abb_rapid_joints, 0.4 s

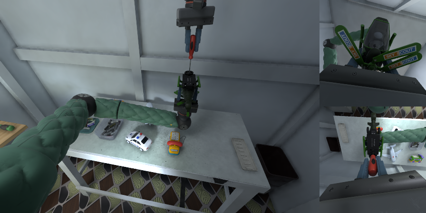R joints 137 26 -115 104 129 -84 51, 667 -20 551, -2 -6 -100, -25 97 -6, 22. L joints 72 26 -100 105 -111 -102 97, 651 -28 390, 1 0 100, -1 100 0, 57. Torso joints 670. Base. Head 9 39. Camera 148 15 690, 76 13 -64, 16 -99 0
T_ROB_R: MoveAbsJ [136.9,25.7,-115.3,104.3,129.2,-83.8,51.0], vmax, fine, tool0;
T_ROB_R: g_MoveTo 21.6;
T_ROB_L: MoveAbsJ [71.9,26.1,-99.9,105.4,-110.6,-102.4,96.8], vmax, fine, tool0;
T_ROB_L: g_MoveTo 56.8;
Set_torso [670.1];
Set_base [0.0,0.0,0.0];
Set_head [9.4,39.0];

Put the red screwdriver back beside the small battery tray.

T_ROB_R: MoveAbsJ [137.1,25.7,-115.0,103.9,129.5,-84.4,51.2], vmax, fine, tool0;
T_ROB_R: g_MoveTo 0.0;
T_ROB_L: MoveAbsJ [72.1,26.1,-99.8,105.5,-110.6,-102.4,96.7], vmax, fine, tool0;
T_ROB_L: g_MoveTo 47.2;
Set_base [-0.1,0.0,0.0];
